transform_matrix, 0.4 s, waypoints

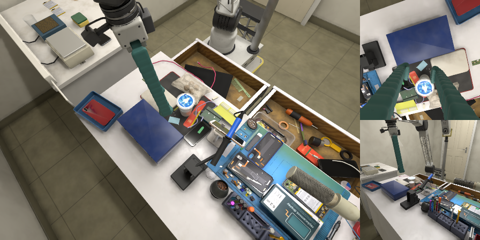R 840 281 214, -8 6 -99, -40 -91 -2, 64. Camera 1013 578 728, -28 -34 -90, -71 70 -4
matrix: 0.911 -0.404 -0.085 0.840 -0.400 -0.914 0.061 0.281 -0.102 -0.022 -0.995 0.214; gripper: 0.064

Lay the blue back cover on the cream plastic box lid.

matrix: 0.988 -0.084 -0.128 0.753 -0.082 -0.996 0.017 0.399 -0.129 -0.006 -0.992 0.249
